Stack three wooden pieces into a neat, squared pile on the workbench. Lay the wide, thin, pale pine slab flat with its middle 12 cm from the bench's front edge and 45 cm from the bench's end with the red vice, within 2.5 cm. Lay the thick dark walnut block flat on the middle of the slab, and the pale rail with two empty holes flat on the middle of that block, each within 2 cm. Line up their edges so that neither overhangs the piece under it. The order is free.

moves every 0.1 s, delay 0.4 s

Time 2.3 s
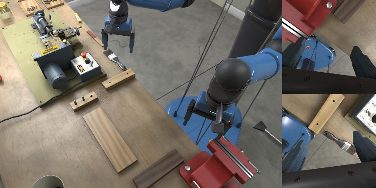C551 R476649427493600494401493511094e543616473 L546649335491599496409493541094e610618385

hold
R500499499498500500500 L494499501498501501500
R500497497494500500500 L484498502496503503500
R499495495489500501500 L472498503493505505500
R498493493486500501500 L462497504490506507500
R498492491484500501500 L456496505488507509500
R499492491483500501500 L454496505488508509500
R499491491483500501500 L454496505488508509500
R499491491483500501500 L454495504488508510500
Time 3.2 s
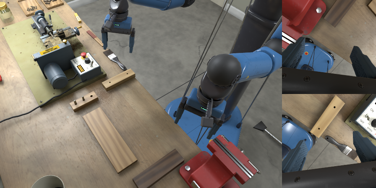C551 R476648425492598482401494512094e544617475 L537649336485598489412492546094e608617386

R498491491483500502500 L454495505488508510500
R499491491483500502500 L454495505487508510500
R499490491483499501500 L453495506487508509500
R499490492482499501500 L453495506488508509500
R498490493483500501500 L453494506488508510500
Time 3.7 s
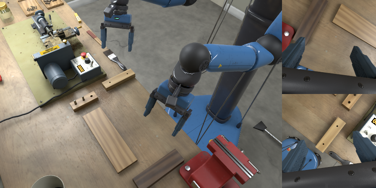C551 R475643420491588453401496513094e548619480 L512647338466590471421490561094e602616388

R498490492484500501500 L454494506488508510500
R499492493486500501500 L455494506488508509500
R500494496489500501500 L457494506488508509500
R500495498494500501500 L464495505490506508500
L473496504493505506500
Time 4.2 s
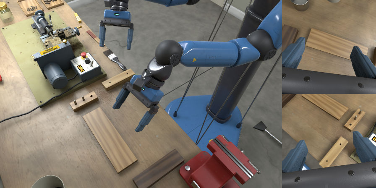C551 R474638415489568427401499513094e553620484 L486644341447574458433494574094e594613389

L484497502496503504500
L494499500498501502500
hold
L501500500
hold
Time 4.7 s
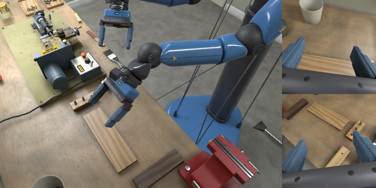C551 R474636413489558419401500513094e555620485 L466642344433558453442500582094e583608390

R500500500
R500501500
R500504500e500504500 L500504500e500504500
R500511500e500512500 L501511500e500512500
R500518500e500519500 L501518500e500519500
R500523500e501521500 L500524500e500521500
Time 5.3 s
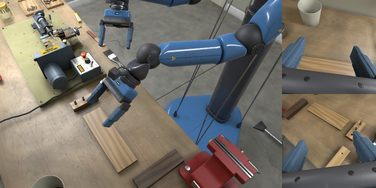C551 R474636413489558419401500513094e555620485 L466642344433557453442500582094e583608390

R500526500e502521501 L499526500e499520500
R500523500e501520500 L500523500e500520500
R500520500e500520500 L500519500e500520500
R500518500e500520500 L501519500e500520500
R501518500e500520500 L500518500e500520500
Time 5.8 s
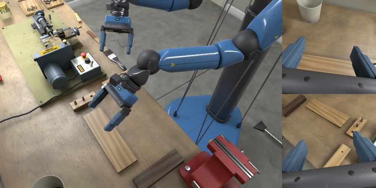C551 R474643413489558419401499513094e555627485 L466649344433557453442500582094e584615390

R501519500e500520500 L500519500e500520500
R500521500e500520500 L500520500e500520500
R500520500e500520500 L500520500e500520500
R500518500e500520500 L500518500e500520500
R500513500e499520500 L500513500e500520500
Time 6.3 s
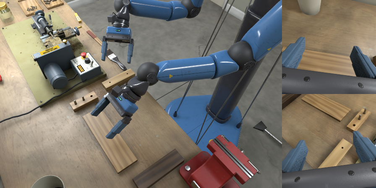C551 R474655413489558419401499513094e555638485 L466661344433557453442500582094e583626390

R500506500e499513500 L501507500e500513500
hold
hold
hold
hold
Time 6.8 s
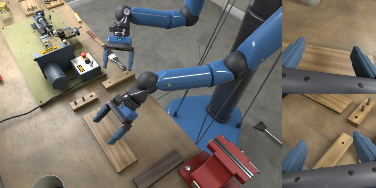C551 R474666413489558419401500514094e555650485 L466672343433557453442500582094e583638390

L493505495
L485510490
L480512486
L480514485
L486514489
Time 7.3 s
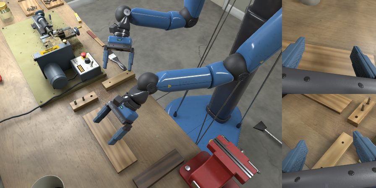C551 R474665413489558419401499513094e555650485 L466672343433557453442500582094e582637389

L492512494
L497511497
L499510499
L503506503
L508502507
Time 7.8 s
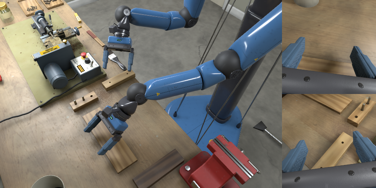C551 R474666413489558419401500513094e555650485 L457679336433557453442500582094e571628385

L513501512
L516499516
L518500520
L519500521
L519500521
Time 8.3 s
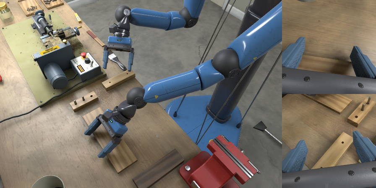C551 R474666413489558419401500513094e555650485 L458683337433557453442500582094e572629385

L519500521
L519501521
L518501520
L517501519
L516501517
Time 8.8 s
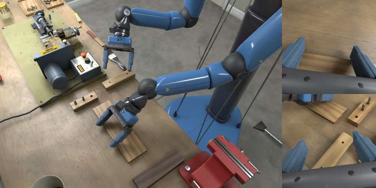C551 R474666413489558419401500513094e555650485 L468682349433557453442500582094e587640393

L512501513
L508501509
L504501505
hold
L500501500
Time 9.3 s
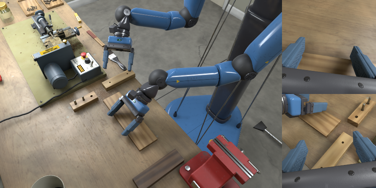C551 R474665413489558419401500513094e555650485 L477682359433557453442500582094e596644397

hold
L501500501
L506492504
L512483505500500500487
L522479496500499500500
L531481484500498499500
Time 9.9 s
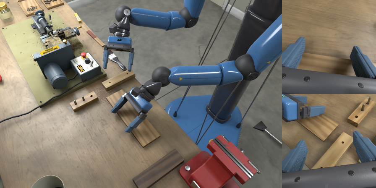C551 R474666413489558419401500513094e555650485 L479682361433557453442500582094e598645398

R501500500 L534486472501497500500
L534492465501496500500
L535495462500496499500
L535494462500496500500
L534494462500496500500
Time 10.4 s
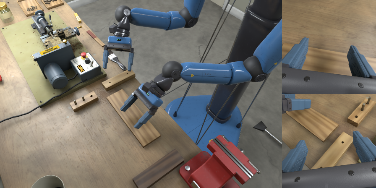C551 R474666413489558419401500513094e555650485 L492673356434558451440500580081e609649398

L534494462500497500500
L534494464500497499500
L532494467499496499500
L525495473
L517497481500498500500
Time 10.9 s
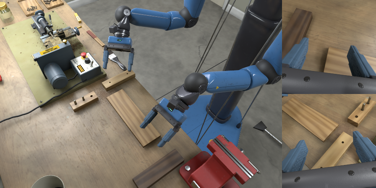C551 R474666413489558419401500513094e555650485 L512670335438559448435499576081e620650397

L508498490
L502500497
L500500500
hold
L499501499
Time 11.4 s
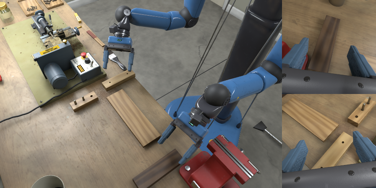C551 R474666413489558419401500513094e555650485 L524668323440559445432500574081e624651398

L495505495
L490509490
L484514486
L481517484
L484517486
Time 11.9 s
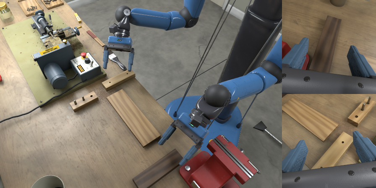C551 R474666413489558419401500513094e555650485 L523669323441559445432500573081e624651398

L488515490
L492512493
L494510494
L497506497
hold
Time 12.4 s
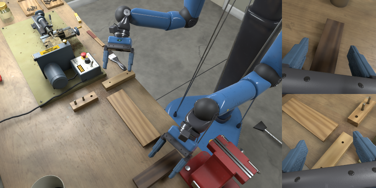C551 R474666413489558419401500513094e555650485 L515677315441559445432500573081e616650392

L500500500
L500500500500499500460
L500500500500499500460
L500499500500500500460
hold
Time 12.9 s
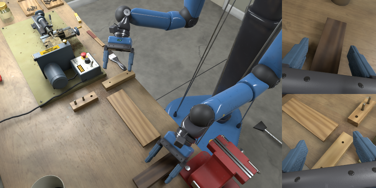C551 R474666413489558419401500513094e555650485 L513681313441559445432500573081e614649390

L500500500500500500460
L500500501500500500460
L500500501500500500490
L500500500500500500490
L500500500500500500490
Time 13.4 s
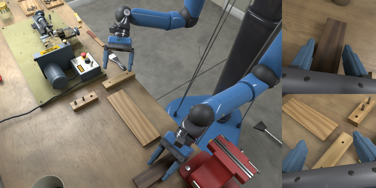C551 R474666413489558419401500513094e555650485 L513681313441559445432500573052e613649390

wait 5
L500488500
L500476501
L498467503498499502500
L496466506495498505500
L495473508492496508500
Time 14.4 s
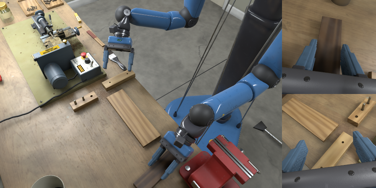C551 R474666413489558419401500513094e555650485 L513681313441559445432500573049e613649390

L495483508489496511500
L494489510488498513500
L492491512488500513500
L491493514488503512500
L491493517488507512500
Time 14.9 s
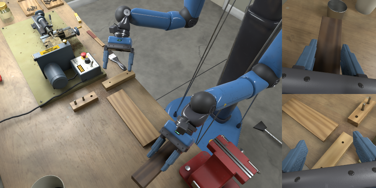C551 R474666413489558419401500513094e555650485 L511665316439549437428500570049e615650393

L490494519490510511500
L490495519492512510500
L490497519493514509500
L490497519495515508500
L490497520496515508500
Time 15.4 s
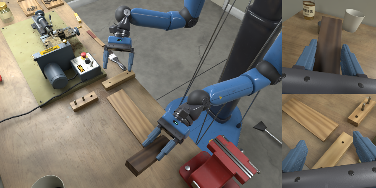C551 R474666413489558419401500513094e555650485 L507661322429521433431500573049e620650397

L491497520496515508500
L491497520496516507500
L491497521497516507500
L491498521498517506500
L492498519499517505500
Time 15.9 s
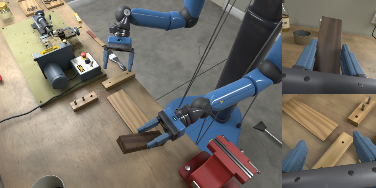C551 R474666413489558419401500513094e555650485 L501660333412501452452499588049e623651398

L492500519500518502500
L493501519500518500500
L493502518500518498500
L494503517500517496500
L495503517499516495500
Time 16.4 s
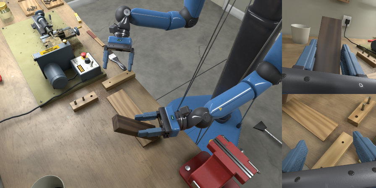C551 R474666413489558419401500513094e555650485 L496659344402488482482500598049e620650395

L495504516499516493500
L495505515498516492500
L496505514497515491500
L497506513496514490500
L497506512496514490500
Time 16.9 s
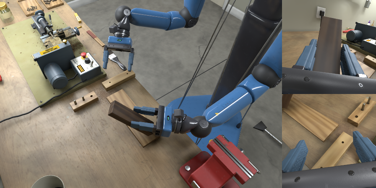C551 R474666413489558419401500513094e555650485 L492661355402494517517500598049e613649389

L498506512495514490500
L498507512494513489500
L498507511493512489500
L499507510493512489500
L499507509492512490500
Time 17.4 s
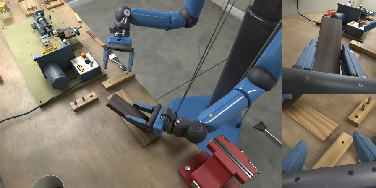C551 R474666413489558419401500513094e555650485 L490664361410511542542500591049e606646384

L500506509492512490500
L500506508492512491500
L500507508491513491500
L500506508491513492500
L501505506492512494500
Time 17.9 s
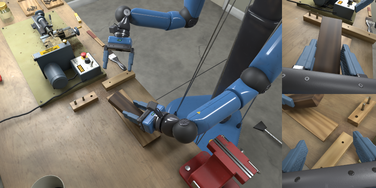C551 R474666413489558419401500513094e555650485 L489668367426535558562500578049e597642379

L501504504494510495500
L501502503496508497500
L501501502498504499500
hold
L500499500500500500500
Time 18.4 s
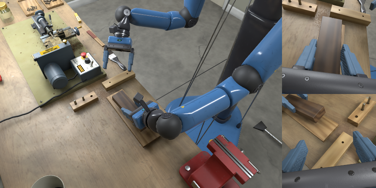C551 R474666413489558419401500513094e555650485 L489672371450556566580500560049e586635374

L500499500
L500500500
L500506500
L500511500
L500511500
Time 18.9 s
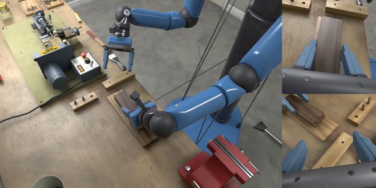C551 R474666413489558419401500513094e555650485 L489673372455559567583500556049e584634374

L500508500
L501504500
L501501500500500500527
L500500500500500500500
L500500500
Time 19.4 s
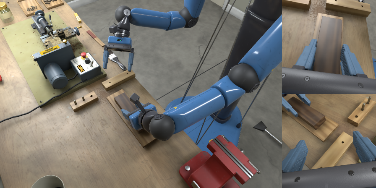C551 R474666413489558419401500513094e555650485 L489677372455558567583500556049e583634374

hold
hold
hold
hold
hold
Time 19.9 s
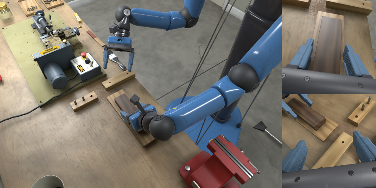C551 R474666413489558419401500513094e555650485 L489678372455559567583500556076e583634374

R502500502500504500461 L504490494
R504501504500509499500 L509480487
R506502506500514499500 L512471478500497500500
R507502507501516500500 L513465472501494500500
R508502509501517500500 L513463468501493501500
R508502509500518500500 L512466468501492501500
R508503509500519499500 L509473474501493500500
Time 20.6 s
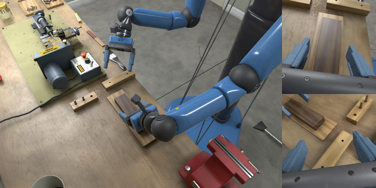C551 R475666415482558421403500522094e561651487 L491672368454559567582500557076e586635372

R508503510501518499500 L506481483501495500500
R508502510501517500500 L502490492
R507502509501517500500 L500497497500499500500
R506502507500513500500
R504501505500509500500
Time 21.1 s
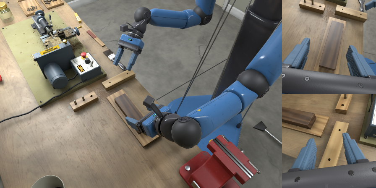C551 R479668419460559430414501551055e574651492 L497656353446558561575500567076e590635368

R502500503500505500500
hold
hold
R495506495
R489511489
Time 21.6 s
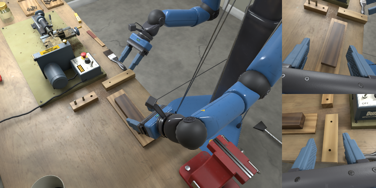C551 R483669423442560445431500572055e582649499 L498653351444557560573500568076e590635367

R484515485
R482517483 L500500500
R484517485
R488515489
R492513492
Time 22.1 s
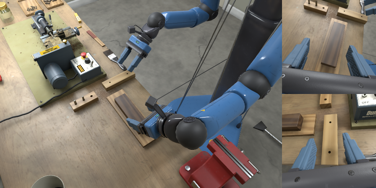C551 R480671421442560445431500573055e579650498 L498653351444557560573500568076e590635367

R495511494
R497506497
hold
hold
R500500500500500500460
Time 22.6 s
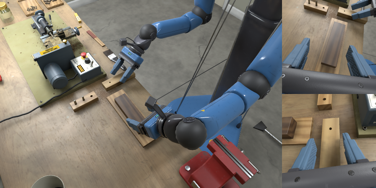C551 R473680414442560445431500573055e572651492 L498654351444557560573500568076e590635367

R500500500500500500460
R500499500500500500460
R501499501500500500460
R501500500500500500490
R500500500500500500490
R500499500500500500490
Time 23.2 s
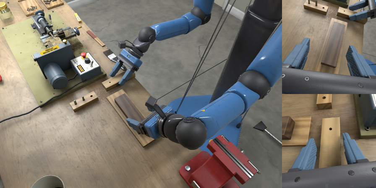C551 R472682413442560445431500573043e571651492 L498653351444557560573500568076e590635367

hold
hold
hold
hold
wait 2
R501489499
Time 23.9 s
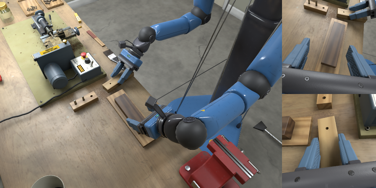C551 R472682413442560445431500573039e571651492 L498653351444557560573500568076e590635367

R501479496500498500500
R504477490500492499500
R506479483500486500500
R508480477500483500500
R509483475500482500500
R509488476500482500500
R509493478500482500500
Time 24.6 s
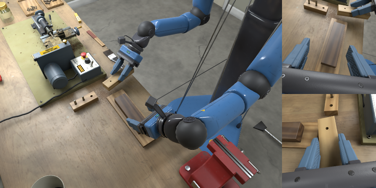C551 R473674410447560440426501567039e569651491 L498653351444557560573500568076e590635367

R509495480499482500500
R508496482499483500500
R508498482500483500500
R508499482500482500500
R509499481500482500500
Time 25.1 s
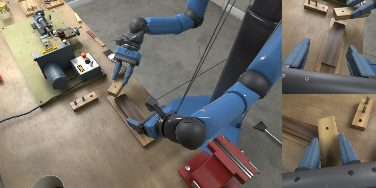C551 R478667397469560426408500539039e561651485 L498653351444557560573500568076e590635367

R509499481500482500500
R509499481500482500500
R509500482500483500500
R509500482500483500500
R509500483500482500500
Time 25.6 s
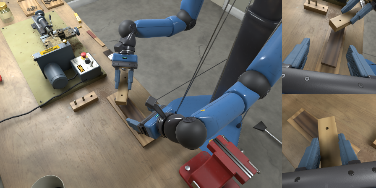C551 R483666386498560420400500503039e549648477 L498653351444557560573500568076e590635367

R509500482500482500500
R509500481500483500500
R509500481500484500500
R509501483500484500500
R506501487500487500500
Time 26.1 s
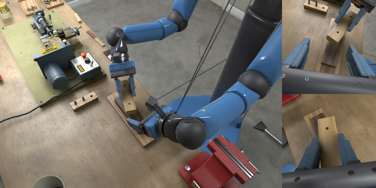C551 R487667377522560423404500472039e540645469 L498653351444557560573500568076e590635367

R504500491500491500500
R503499496
hold
R500499501500500500500
hold
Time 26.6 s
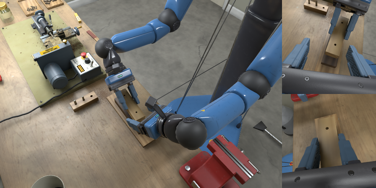C551 R492667368543560432415500447039e529637459 L498654351444557560573500568076e590635367

hold
R500506500
R500512500
R500512500
R500508500
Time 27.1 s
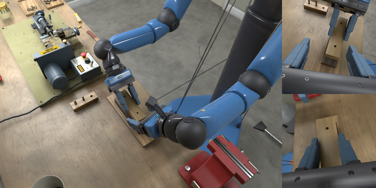C551 R492667367544560433417500445039e528636457 L498653351444557560573500568076e590635367

R501504500
R501501500500500500527
hold
R500500501
hold
